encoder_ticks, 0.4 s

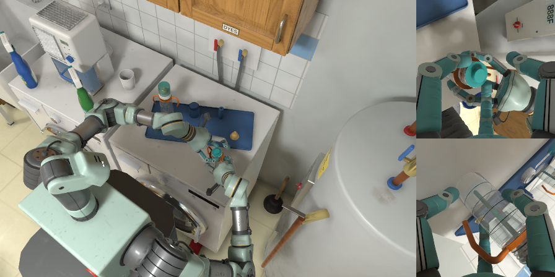R joints 22 29 -28 115 -154 83 142, 499 -84 64, 43 60 -67, 38 55 74, 67, tips 0 -50 147, 33 16 152, -34 17 152. L joints 61 22 -69 112 -154 79 3, 514 -75 159, 39 -59 -71, 39 -59 71, 54, tips 0 41 147, 28 -15 147, -28 -15 147. Torso joints 438. Base. Camera -41 -389 1252, 45 29 -85, 58 -81 2
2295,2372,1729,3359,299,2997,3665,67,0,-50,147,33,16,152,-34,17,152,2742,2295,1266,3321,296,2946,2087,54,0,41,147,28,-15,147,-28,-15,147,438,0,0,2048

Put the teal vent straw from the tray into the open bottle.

2298,2370,1723,3351,296,3001,3664,51,0,-50,147,12,9,147,-12,9,147,2772,2319,1284,3339,321,2972,2089,63,0,39,147,34,-20,147,-34,-20,147,437,0,0,2048
